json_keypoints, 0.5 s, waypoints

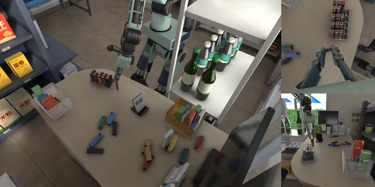R 529 149 116, 25 -23 -94, -69 -72 -1, 20. Base. Camera 923 775 866, -43 -47 -77, -74 67 0
{"arm": {"points": [498.7, 176.0, 229.2, 542.6, 163.1, 116.5, 514.5, 134.0, 116.1]}, "base": [0.0, 0.0, 0.000]}

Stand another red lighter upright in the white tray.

{"arm": {"points": [416.2, 67.4, 239.3, 462.8, 79.5, 128.3, 456.2, 49.5, 126.5]}}
